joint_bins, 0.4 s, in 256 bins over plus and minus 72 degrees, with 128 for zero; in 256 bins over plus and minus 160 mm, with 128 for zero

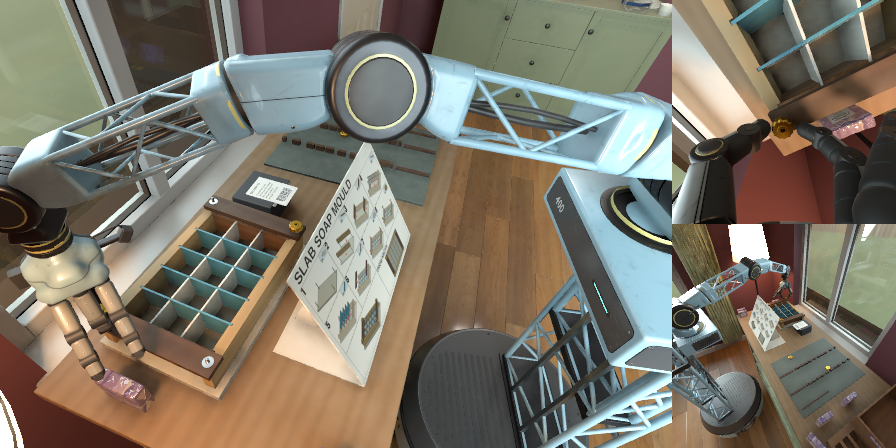R joints -6 74 18 39 -19 69 -116, 975 194 120, 0 0 -100, -70 71 0, 35, tips 0 -30 176, 30 124 157, 0 28 177, -30 125 157. Torso joints 604. Base. Camera 549 500 726, 4 -70 -72, -99 -12 6

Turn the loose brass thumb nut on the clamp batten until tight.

135 131 153 128 102 132 70 59 128 128 128 128 128 128 128 128 128 128 128 128 128 128 128 128
